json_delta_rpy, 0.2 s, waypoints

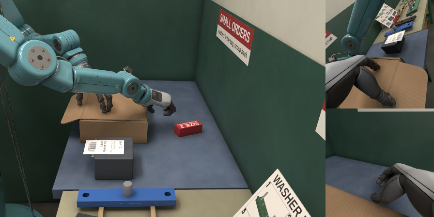R 642 -49 61, 15 58 -80, 98 -19 4, 30, tips 15 24 124, 21 69 125, 4 69 125. L 411 -56 94, 4 -3 -100, -73 68 -5, 95, tips 15 7 124, 21 -100 125, 4 -105 126. Base. Camera 372 -1062 561, 24 87 -42, 97 -24 7

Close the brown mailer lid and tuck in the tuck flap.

{"right": {"position": {"x": -0.2, "y": -0.2, "z": 0.1}, "rotation": {"roll": 0.0, "pitch": 0.1, "yaw": 0.0}, "thumb": {"thumb_x": -0.2, "thumb_y": -0.4, "thumb_z": -0.3}, "index": {"index_x": -0.2, "index_y": -0.7, "index_z": 0.1}, "middle": {"middle_x": 0.0, "middle_y": -0.5, "middle_z": 0.3}}, "left": {"position": {"x": -10.2, "y": 2.9, "z": 4.2}, "rotation": {"roll": -4.5, "pitch": -4.3, "yaw": 0.2}, "grip": 0.98, "thumb": {"thumb_x": 0.0, "thumb_y": 0.3, "thumb_z": -0.1}, "index": {"index_x": 0.0, "index_y": -0.5, "index_z": -0.3}, "middle": {"middle_x": 1.0, "middle_y": 2.0, "middle_z": 0.0}}, "base": {"forward": -0.1, "left": 0.1, "turn_left": 0.0}}
